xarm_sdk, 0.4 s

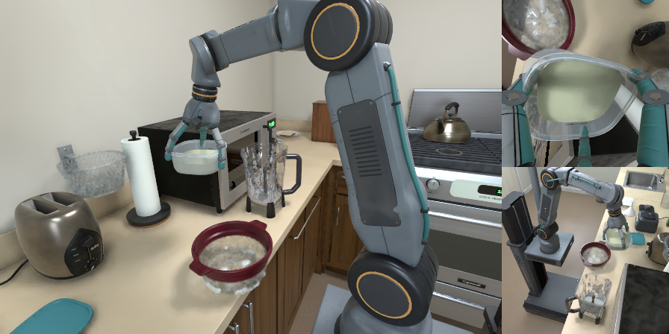R 544 -97 307, 26 0 -96, 96 -1 26, 135, tips 0 -78 146, 67 37 147, -63 34 148. Camera 102 412 511, 45 -82 -35, -88 -47 -4
arm.set_servo_cartesian([544.1, -96.9, 307.5, 164.7, -0.3, 89.5])
arm.set_gripper_position(807)
arm.move_thumb(0.0, -78.4, 146.5)
arm.move_index(66.6, 37.2, 147.0)
arm.move_middle(-63.2, 33.9, 148.4)

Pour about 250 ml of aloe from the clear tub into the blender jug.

arm.set_servo_cartesian([518.7, -199.5, 329.4, 163.4, -3.4, 95.8])
arm.set_gripper_position(717)
arm.move_thumb(-1.0, -67.4, 149.5)
arm.move_index(39.6, 27.2, 152.0)
arm.move_middle(-37.2, 26.9, 151.4)
